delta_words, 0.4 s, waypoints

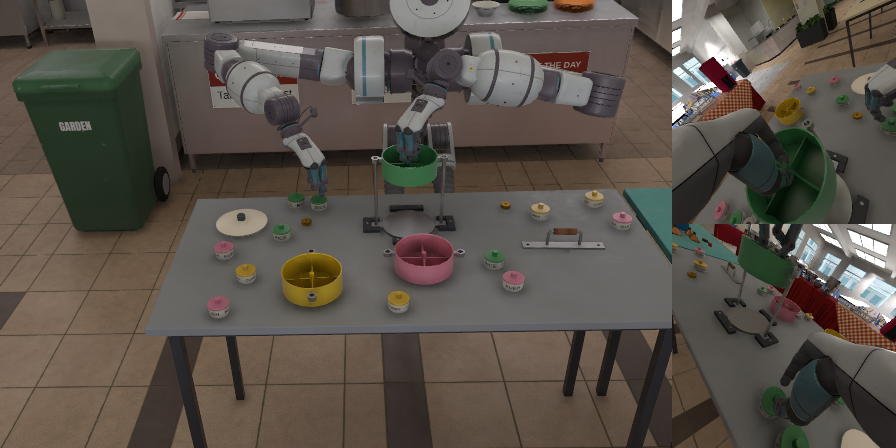R -94 931 1712, 10 100 -1, 46 -5 -88, 11, tips 21 36 153, 23 80 155, 8 54 93. L 167 784 1593, -3 100 -2, 61 3 80, 0, tips 21 -45 153, 24 -72 154, 9 -56 78. Camera 1001, -2 53 85, 100 4 0

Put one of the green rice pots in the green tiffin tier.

R right 0 close 1t500500500i500500500m500500500 L down 6t501491497i501509497m500500500
